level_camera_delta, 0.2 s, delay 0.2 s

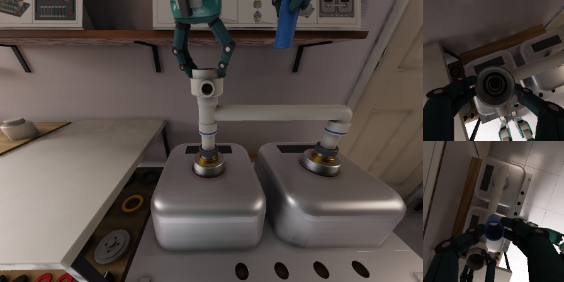R 146 -92 353, 20 98 7, 35 0 -94, 24, tips 0 -21 145, 12 19 146, -12 21 146. L -14 18 364, 12 92 38, 92 4 -39, 58, tips 0 40 145, 12 -35 147, -12 -34 147. Base. Head 0 30. Camera 269, 0 50 87, 100 0 0

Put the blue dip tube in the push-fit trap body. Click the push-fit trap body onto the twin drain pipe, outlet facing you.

R500500501500500500485t500516494i500488495m500488496 L499518499499500500485t500461487i500532490m500535489 B500500500
